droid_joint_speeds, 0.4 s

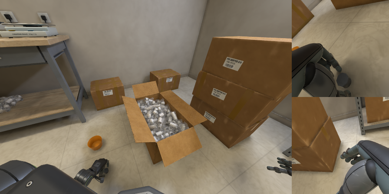R joints 0 53 94 53 -38 72, 626 -567 323, 51 59 -63, 67 -73 -15, 114, tips 18 -13 147, 25 124 148, 5 125 149, -15 125 145, -33 123 122. L joints -29 21 102 13 -36 16, 296 446 25, 1 -3 -100, -97 -26 0, 33, tips 18 -21 148, 18 -91 149, 8 -52 88, -12 -48 79, -26 -46 71. Torso joints 207. Camera 133 32 954, 76 31 -57, 37 -93 0

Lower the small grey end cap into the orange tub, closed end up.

[0.00, 0.00, 0.00, 0.00, 0.00, 0.00, 0.00, 0.000, 0.000, 0.000, 0.000, 0.000, 0.000, 0.000, 0.000, 0.000, 0.000, 0.000, 0.000, 0.000, 0.000, 0.000, 0.00, 0.00, 0.00, 0.00, 0.00, 0.00, 0.82, 0.000, -0.024, 0.000, 0.000, 0.025, 0.000, 0.000, 0.000, 0.000, 0.000, 0.000, 0.000, 0.000, 0.000, 0.000, 0.000]
